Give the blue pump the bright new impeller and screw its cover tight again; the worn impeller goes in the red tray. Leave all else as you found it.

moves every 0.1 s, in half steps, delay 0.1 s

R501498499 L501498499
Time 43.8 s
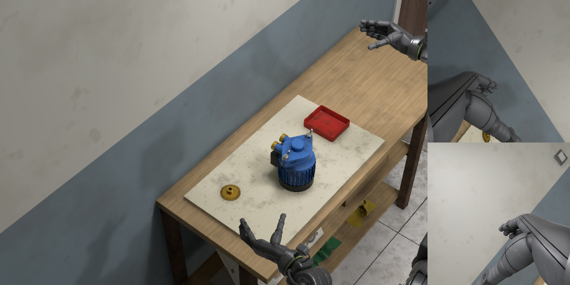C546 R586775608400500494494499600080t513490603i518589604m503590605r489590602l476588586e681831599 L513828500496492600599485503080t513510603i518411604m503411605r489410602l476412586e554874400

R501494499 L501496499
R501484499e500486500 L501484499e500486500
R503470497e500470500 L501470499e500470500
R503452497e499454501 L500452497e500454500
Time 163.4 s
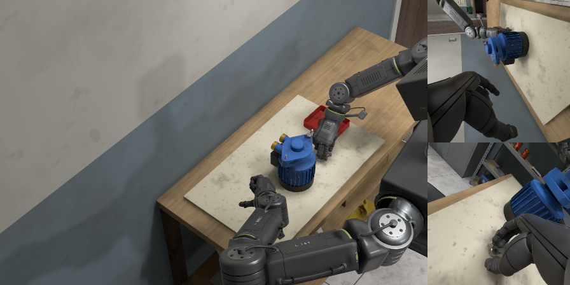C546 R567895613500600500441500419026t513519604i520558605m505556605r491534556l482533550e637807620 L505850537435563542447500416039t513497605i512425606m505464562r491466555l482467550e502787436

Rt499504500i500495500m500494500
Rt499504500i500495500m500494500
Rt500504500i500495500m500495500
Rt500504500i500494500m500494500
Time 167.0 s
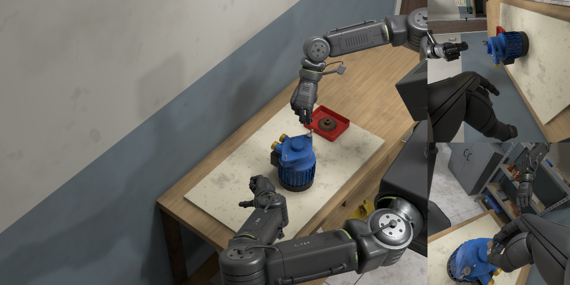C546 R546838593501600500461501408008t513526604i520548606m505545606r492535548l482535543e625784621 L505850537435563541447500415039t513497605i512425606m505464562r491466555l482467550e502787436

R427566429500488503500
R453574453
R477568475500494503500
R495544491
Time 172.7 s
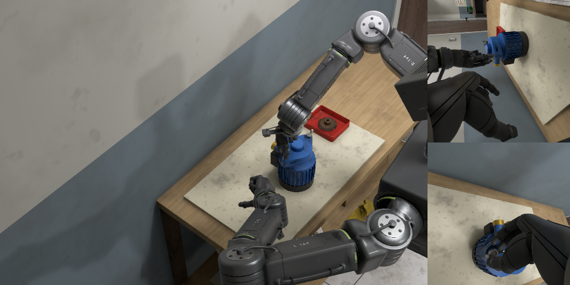C546 R531855580505597475480526594017t511523605i520553606m504551605r492536547l482535542e590769603 L504850537435563542447500416039t513497605i512425606m505464562r491466555l482467550e502787436

R507484507540392542500i500502500m500503500r500500501l500500501e566522550
R507492507544392552500t500500501i500501500m501505501r500497503l501498504e590558569
R507494507544394555500m501506501r500498505l500499503e605588574
R508496509544396555500r500499503l500499504e625604572
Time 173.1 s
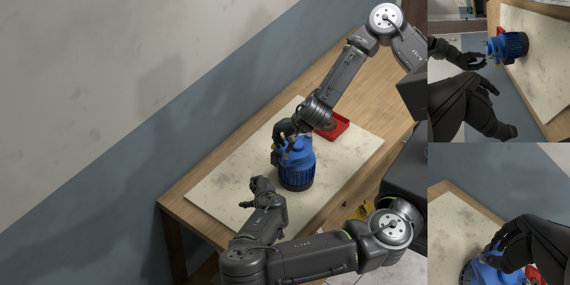C546 R531851581496600495427500568016t513524604i520554606m504551605r492535548l482535543e600770610 L505850537435563542446500416039t513497605i512425606m505464562r491466555l482467550e502787436

R510496507534422542500r500500502l500500502e600586548
Rr500501503l501498503
Rl501499503
R501500499501496504500
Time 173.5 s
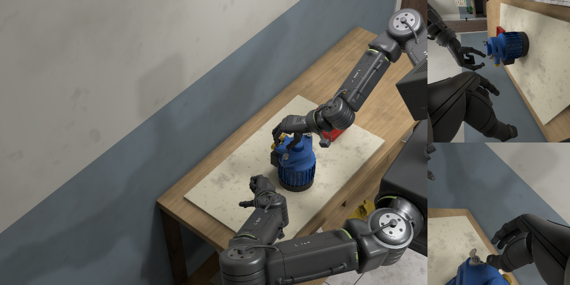C546 R531851583471595508408470524017t513524605i520554606m505554605r492534552l482534547e616783620 L505850537435563542446500416039t513497605i512425606m505464562r491466555l482467550e502787436

Rr500500502
Rl500500501
hold
Rt501501500i500502500
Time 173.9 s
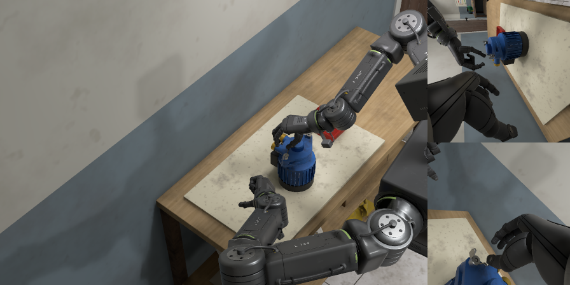C546 R530851583469595508408468522017t513524605i520554606m505554605r492535555l482533550e618784620 L505850537435563542447500416039t513497605i512425606m505464562r491466555l482467550e502787436

Rt519510498i501515501m500508503r499500502
Rt537525489i503540495m501529504r499501521l500499507
Rt541539476i502553485m500555494r495530544l495512530
Rt524547465i501549477m499562481r492574534l488545536
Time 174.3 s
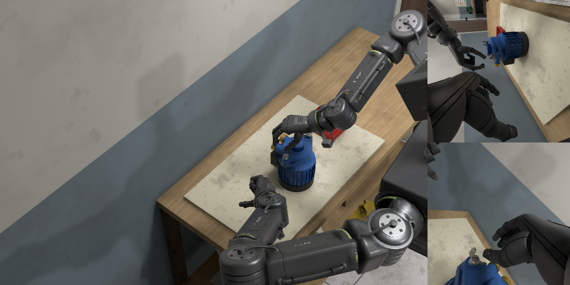C546 R531851583469595508408468522022t530532604i521569607m505563609r492533560l482532551e618784620 L505850537435563542447500416039t513497605i512425606m505464562r491466555l482467550e502787436

Rt499544465i500527483r495581511l483568515
Rt492527477i500512490m498520486r498558488l485557496
Rt493511491i499501499l493529487
Rt497497503i496489510m499488508r501501499l499507495
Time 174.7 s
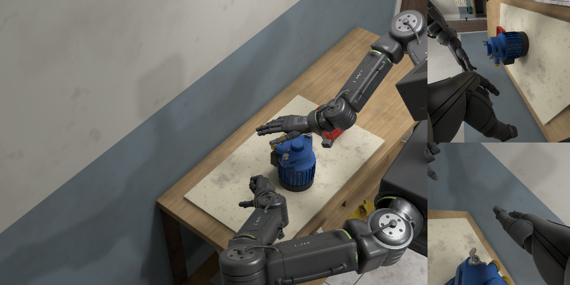C546 R531851583469595508408468522024t552583565i522616586m504624591r485612592l467592581e618784620 L505850537435563542447500416039t513497605i512425606m505464562r491466555l482467550e502787436

Rt495484510i492462521m499452516r501468513l502489507
Rt487473511i493436520m501421495r504430501l509456510
Rt477464504i496437510m502427466r505424472l515436488
Rt476466496i499459500r505450456l513448468
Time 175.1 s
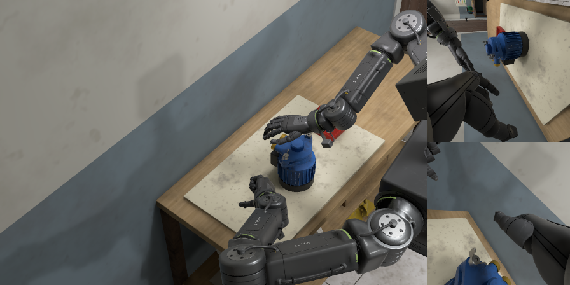C546 R531851583469595508408468522000t544572573i515584605m504579605r487584601l468585585e618784620 L505850537435563542447500416039t513497605i512425606m505464562r491466555l482467550e502787436

Rt482476496i500484498r502483464
Rt491489496i500496499l504496482
Rt496496498i500497499m500499495
R501504499t499498498i500498499l500500496
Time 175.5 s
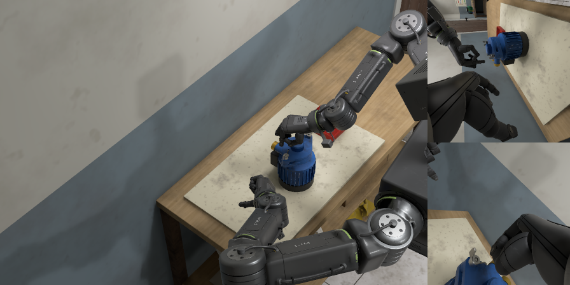C546 R531851583469595508408468522000t521539571i514544606m505537566r491534557l481533554e618784620 L505850537435563542447500416039t513497605i512425606m505464562r491466555l482467550e502787436

R500516497t499498498i500498499m500500497
R499528496t497499498i500499500
R500534497
R506530500
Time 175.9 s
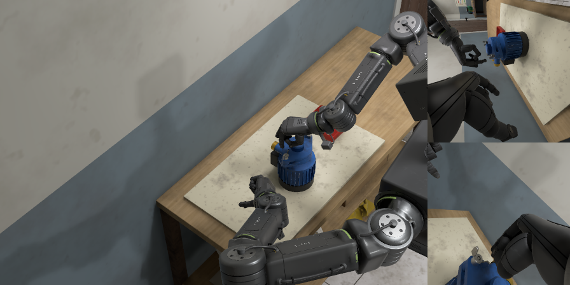C546 R530853583469595508408468522000t519537568i514541605m505537562r491534555l481533550e617786620 L505850537435563542447500415039t513497605i512425606m505464562r491466555l482467550e502787436

R517518503
R530508502
R541502500
R544500491
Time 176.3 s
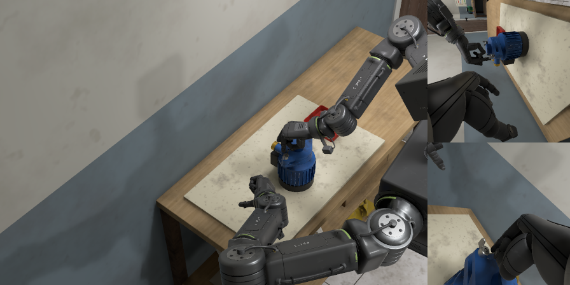C546 R532857583469595508408468522000t517538567i514541605m505537562r491534555l481533550e618789620 L505850537435563542447500416039t513497605i512425606m505464562r491466555l482467550e502787436

R533500474e508502503
R517500459e480504497
R493500452i501496499e452500490
R473500454i501495499
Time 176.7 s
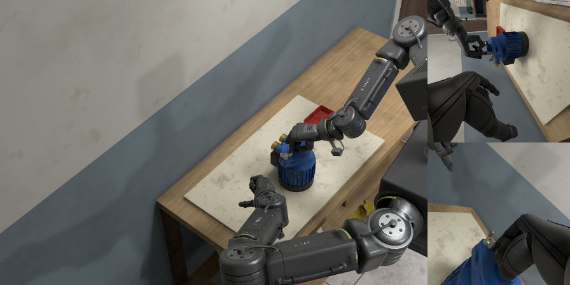C546 R537857581469595508408468522000t517538567i514544606m505537562r491534555l481533550e620790621 L505850537435563542447500415039t513497605i512425606m505464562r491466555l482467550e502787436

R456498468i501495498
R449498487
R454498513
R469500532i499504502
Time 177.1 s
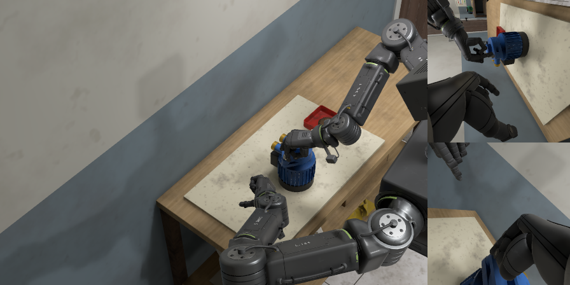C546 R532857575469595508408468522000t517538567i516535602m505537562r491534555l481533550e612790619 L505850537435563542447500415039t513497605i512425606m505464562r491466555l482467550e502787436

R490500545i499506503
R513498548e538490511
R533498543i499505502
R546498528i499504501
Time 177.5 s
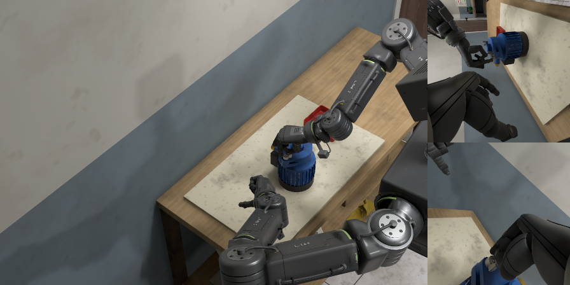C546 R529857581469595508408468522000t517537567i515537604m505537562r491534555l481533550e613790619 L505850537435563542447500415039t513497605i512425606m505464562r491466555l482467550e502787436

R552500509i499502501
R548500487
R535500467
R514500454i500499500
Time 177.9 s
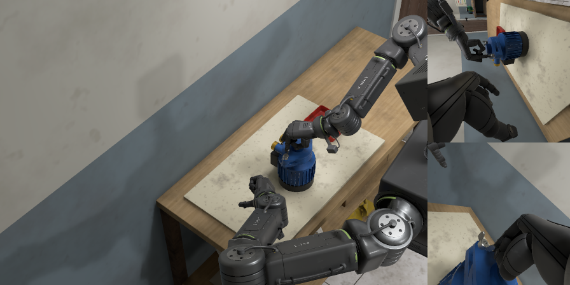C546 R536857584469595508408468522000t517537567i514544606m505537562r491534555l481533550e621790621 L505850537435563542446500416039t513497605i512425606m505464562r491466555l482467550e502787436

R490500449i501495499e451504489
R470500454i501494498e438502487
R456500468i501496499e438494484
R451498486i500497499
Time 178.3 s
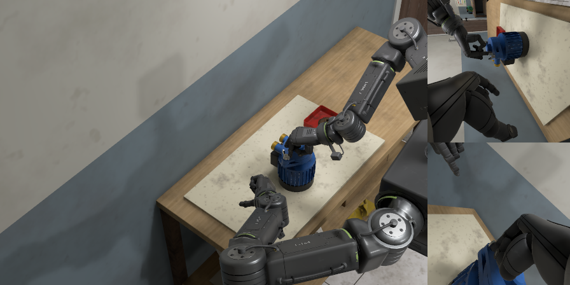C546 R536858577469595508408468522000t517537567i514541605m505537562r491534555l481533550e616791620 L505850537435563542446500416039t513497605i512425606m505464562r491466555l482467550e502787436

R456498511i500498500
R469498532i500501500
R492500546
R514498550i500502501
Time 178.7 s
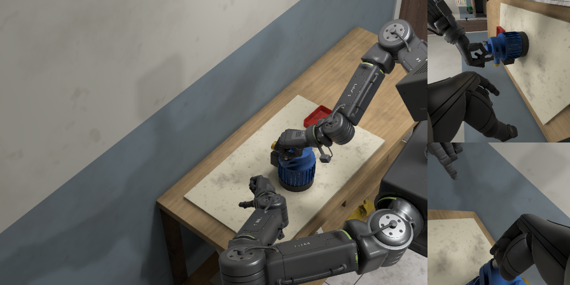C546 R528858577469595508408468522000t517537567i515536603m505537562r491534555l481533550e611790618 L505850537435563542447500415039t513497605i512425606m505464562r491466555l482467550e502787436

R534498545i499503501
R547498530
R554500507i499503501e546498511
R549500484i499503501
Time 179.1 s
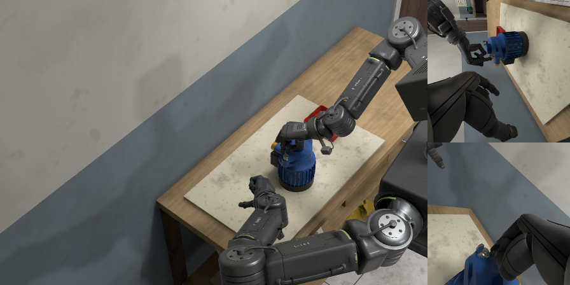C546 R531857584469595508408468522000t517537567i515539604m505537562r491534555l481533550e618790620 L505850537435563542447500415039t513497605i512425606m505464562r491466555l482467550e502787436

R535500464
R514500454i500499500
R490500449
R469500455
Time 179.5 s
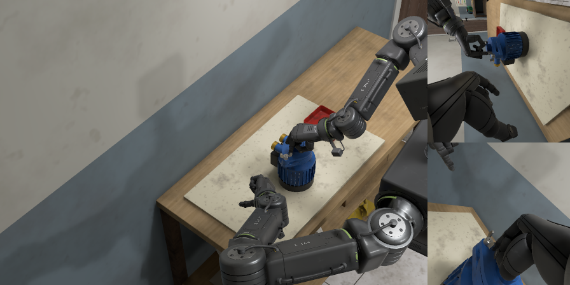C546 R538858580469595508408468522000t517537567i514545606m505537562r491534555l481533550e620791621 L505850537435563542447500416039t513497605i512425606m505464562r491466555l482467550e502787436

R456500470e442500486
R451498489i500498499e450490484
R456498514e472488491
R469498532i500501500
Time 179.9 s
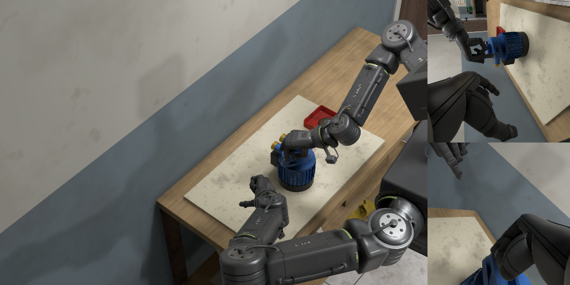C546 R532858575469595508408468522000t517537567i515538604m505537562r491534555l481533550e612791619 L505850537435563542447500415039t513497605i512425606m505464562r491466555l482467550e502787436

R492500546i499503501
R514498547
R535498544i499503502
R549498528i499503502
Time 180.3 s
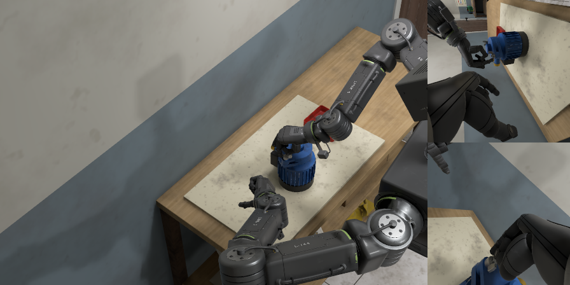C546 R528858581469595508408468522000t517537567i515537603m505537562r491534555l481533550e613790619 L505850537435563542447500415039t513497605i512425606m505464562r491466555l482467550e502787436

R554500507i499502501
R549500484i500500499
R532500464i500498499e499506501
R513500452e469504493
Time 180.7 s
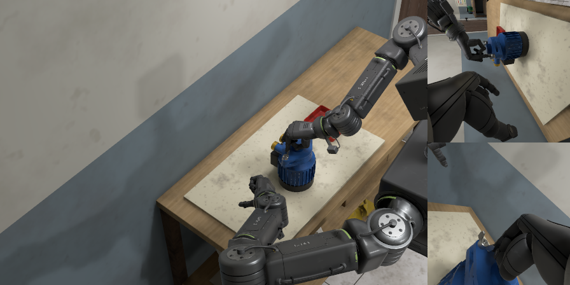C546 R536858583469595508408468522000t517537567i514543605m505537562r491534555l481533550e622791621 L505850537435563542446500416039t513497605i512425606m505464562r491466555l482467550e502787436

R487500449i500498499
R470500457
R457500475
R455498493i500501500
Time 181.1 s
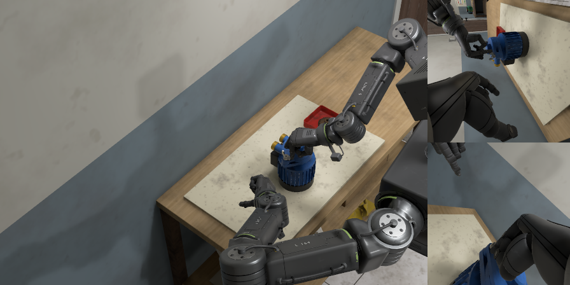C546 R536858577469595508408468522000t517537567i515538604m505537562r491534555l481533550e616791620 L505850537435563542447500416039t513497605i512425606m505464562r491466555l482467550e502787436

R463498510i499504501
R477498519i499506502
R491498522
R499498517i499506502
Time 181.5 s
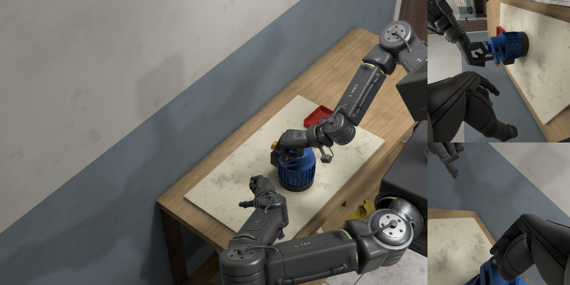C546 R529858576469595508408468522000t517537567i515537603m505537562r491534555l481533550e611791618 L505850537435563542447500415039t513497605i512425606m505464562r491466555l482467550e502787436

R502500511i499504501
Ri499504501
R503500503
Re496490498
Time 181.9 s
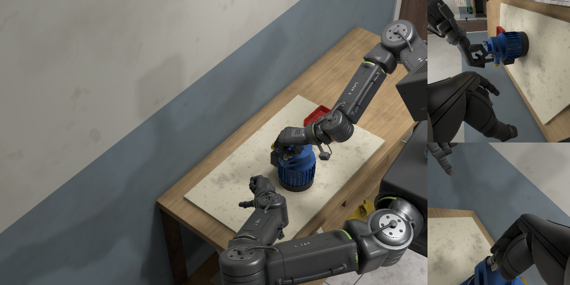C546 R529858579469595508408468522000t517537567i515539604m505537562r491534555l481533550e613791619 L505850537435563542447500415039t513497605i512425606m505464562r491466555l482467550e502787436

Ri499505501
hold
hold
R503480500i499505502
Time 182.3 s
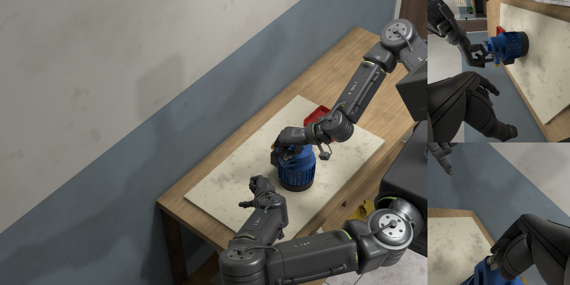C546 R529858579469595508408468522000t517537567i515539604m505537562r491534555l481533550e612790619 L505850537435563542447500415039t513497605i512425606m505464562r491466555l482467550e502787436

R504464502499500493500i499506502
R510462505493500463500
R515474505485500434500
R514484503485500440500i500499500
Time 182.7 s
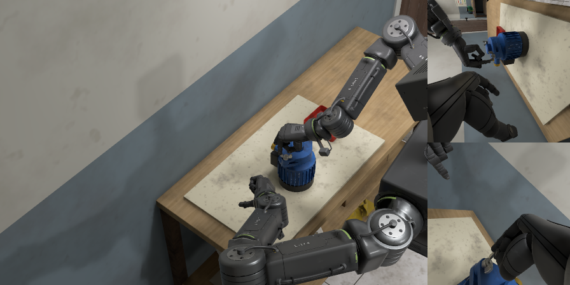C546 R529854579474596507406473522000t517537567i514544606m505537562r491534555l481533550e612786619 L505850537435563542447500416039t513497605i512425606m505464562r491466555l482467550e502787436

R507488499490500463500i501496499
hold
hold
hold
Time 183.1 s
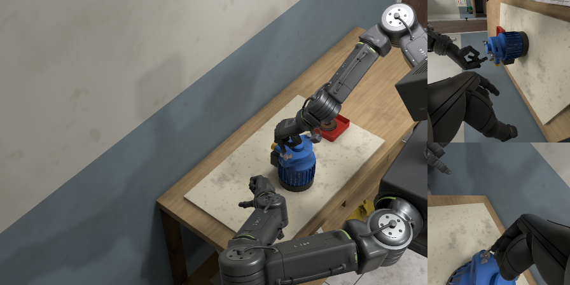C546 R532853579500600500403500523000t517537567i514542605m505537562r491534555l481533550e608774616 L505850537435563542447500416039t513497605i512425606m505464562r491466555l482467550e502787436

hold
Rt500500502i499502501m500500501
Rt500498515i499514503m500501510
Rt498484532i501527504m499512529l501500500
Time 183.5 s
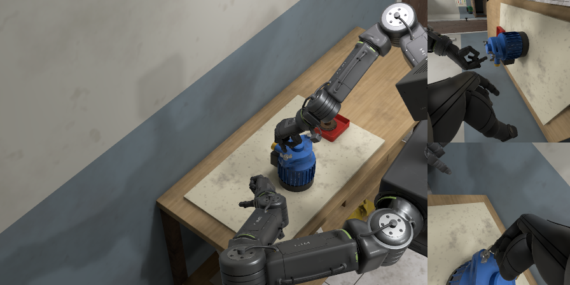C546 R532853579501600500403501523000t517537568i515541605m505537563r491534555l481533550e608774615 L505850537435563542447500415039t513497605i512425606m505464562r491466555l482467550e502787436

Rt496464535i502540501m499537540
Rt496455522i504533498m500549532
Rt497466507i505526496m501541515
Rt499482499m501524502
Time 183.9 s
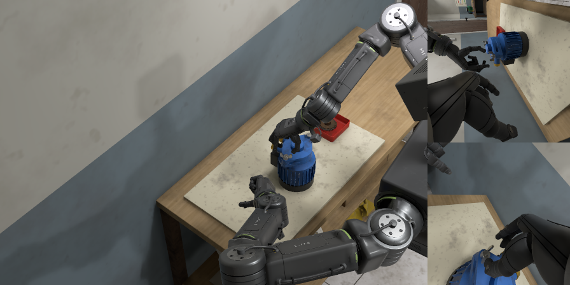C546 R532853579501600500403501523050t514508605i516575608m504566603r491534555l482533550e608774615 L505850537435563542447500416039t513497605i512425606m505464562r491466555l482467550e502787436

Rt500493498
hold
R503500497500498500500t500503501i500498501m500498500
R503498497500490500500t500509501i500492500m500491500
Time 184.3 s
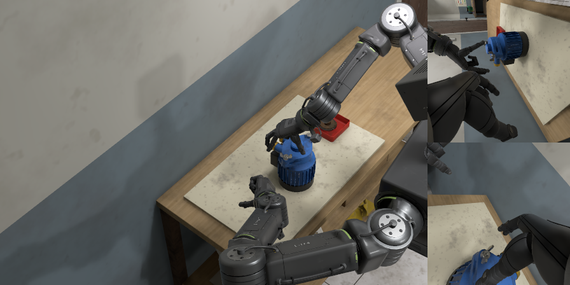C546 R532853579501600500403501523080t513490603i520588605m505589605r491534555l482532550e608774615 L505850537435563542447500416039t513497605i512425606m505464562r491466555l482467550e502787436

R503498497502480496500t500514501i500488500m500488500e507504504
R503498500502468493500t500513500i500490500m500488500
R501498499503458492500t500510500i501490500m500488500e510502505
R501498499503448489500t500511500i500488500m500488500e504500502
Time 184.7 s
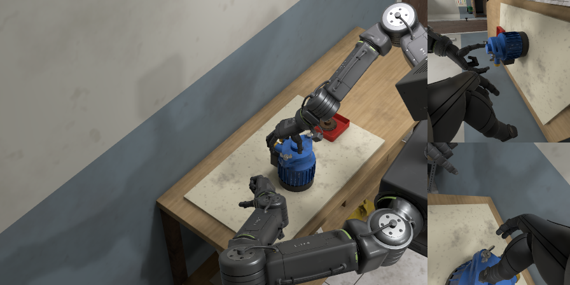C546 R532853579503600501401502514062t513503605i519576605m505578605r491534555l482532550e609774616 L505850537435563542447500416039t513497605i512425606m505464562r491466555l482467550e502787436

R503498497505440487500t500514500i500489500m500488500e500504500
R503498497505436487500t500512500i500489500m500488500e497504500
R502496496505432487500t500510500i500488500m500488500
R502496496505432487500t500502499i500498499m500498499
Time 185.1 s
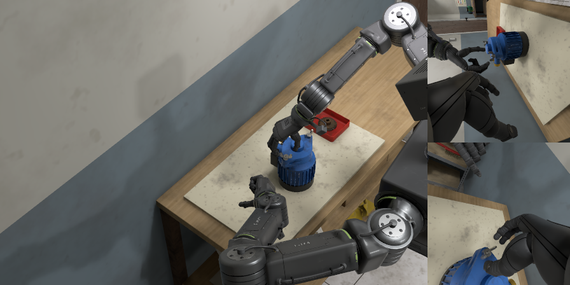C546 R532853579509599505402510483034t513516605i520563606m505564605r491534555l482532550e610775616 L505850537435563542447500416039t513497605i512425606m505464562r491466555l482467550e502787436

R503496494505430487500t501517495i499491497m500492497r500500498l501501499
R503498494505432487500t500502500i500497500m501496500r501500500l501500500
R503498494505434487500t500501501i500497501m501497501r500500501
R503498494505440487500i501501501m500501501r500500501l500500501
